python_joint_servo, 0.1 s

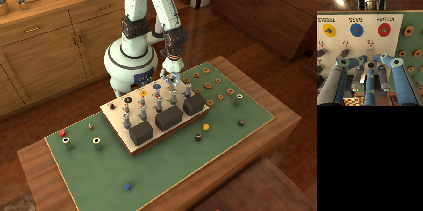R joints 3 1 125 1 46 -63, 343 -19 145, 0 0 -100, 51 86 0, 19, tips 0 -16 146, 16 9 146, -16 10 146. Torso joints 269. Base. Camera 1014 -583 999, -52 38 -77, 57 82 3
arm.servo_j([0.056, 0.010, 2.179, 0.012, 0.810, -1.104])
arm.gripper.move(0.019)
arm.move_thumb(0.000, -0.016, 0.146)
arm.move_index(0.016, 0.009, 0.146)
arm.move_middle(-0.016, 0.010, 0.146)
torso.move(0.269)
base.move(0.000, 0.000, 0.000)

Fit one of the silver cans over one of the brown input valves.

arm.servo_j([0.056, 0.046, 2.203, 0.012, 0.748, -1.104])
arm.gripper.move(0.017)
arm.move_thumb(0.000, 0.010, 0.130)
arm.move_index(-0.018, -0.010, 0.119)
arm.move_middle(0.016, -0.009, 0.120)
